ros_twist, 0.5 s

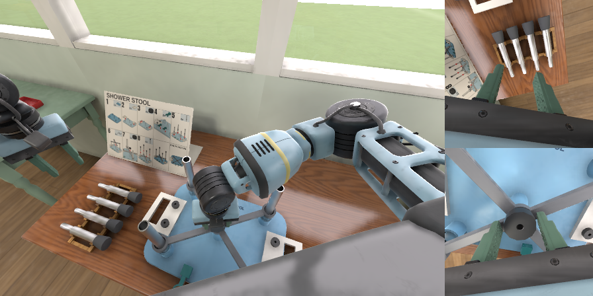R 348 -46 130, 1 -2 -100, -14 -99 1, 53. L 517 298 302, -1 -1 -100, -48 88 0, 45. Base. Camera 171 -19 652, 65 -16 -74, -24 -97 0

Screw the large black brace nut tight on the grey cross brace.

right_twist: {linear: {x: 0.001, y: -0.001, z: -0.001}, angular: {x: -0.01, y: 0.01, z: 1.52}}
right_gripper: {position: 0.053}
left_twist: {linear: {x: 0.000, y: 0.000, z: 0.000}, angular: {x: 0.00, y: 0.00, z: 0.00}}
left_gripper: {position: 0.045}
cmd_vel: {linear: {x: 0.000, y: 0.000}, angular: {z: 0.000}}
